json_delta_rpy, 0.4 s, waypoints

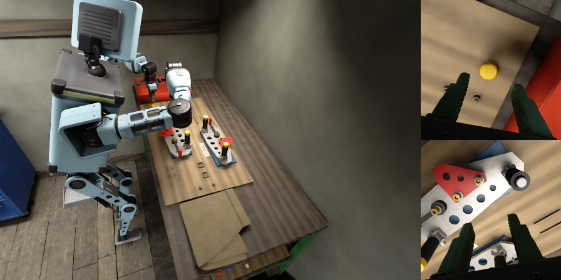R 432 24 221, 0 0 -100, 36 93 0, 42. L 346 335 88, -1 0 -100, -13 99 0, 52. Base. Camera 187 -996 903, 32 67 -67, 93 -36 9

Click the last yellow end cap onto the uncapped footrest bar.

{"right": {"position": {"x": 21.4, "y": -147.8, "z": -12.5}, "rotation": {"roll": -0.2, "pitch": 0.2, "yaw": 0.0}}, "left": {"position": {"x": 1.3, "y": -1.7, "z": -16.6}, "rotation": {"roll": 0.0, "pitch": -0.2, "yaw": 0.0}}, "base": {"forward": 0.0, "left": -0.1, "turn_left": 0.0}}
